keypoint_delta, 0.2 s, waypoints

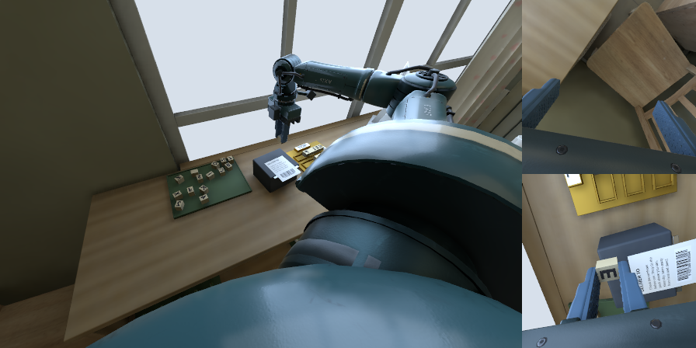R 69 375 556, 0 100 0, 51 0 -86, 23. L -507 243 124, 0 100 0, -65 0 -76, 110. Base. Head -50 45. Camera 1293, 0 71 71, 100 0 0

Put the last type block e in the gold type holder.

R552523521512500480488500520 L500500500 B500500500
